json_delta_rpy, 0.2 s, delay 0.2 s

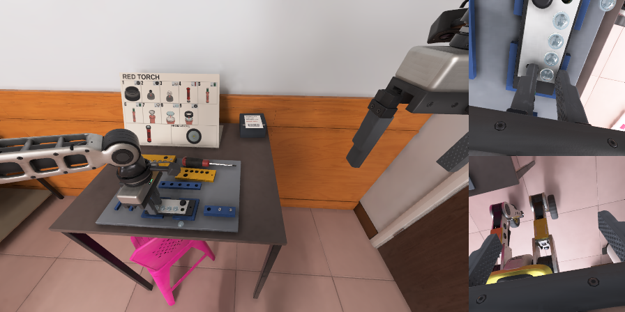R 301 -205 313, 0 0 -100, 0 -100 0, 110. L 374 246 43, 0 0 -100, -100 -1 0, 21. Base. Camera 124 5 459, 75 5 -66, 6 -100 0

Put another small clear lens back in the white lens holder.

{"left": {"position": {"x": -3.5, "y": -5.8, "z": 10.5}, "rotation": {"roll": 0.0, "pitch": 0.0, "yaw": 6.8}, "grip": 0.23}}
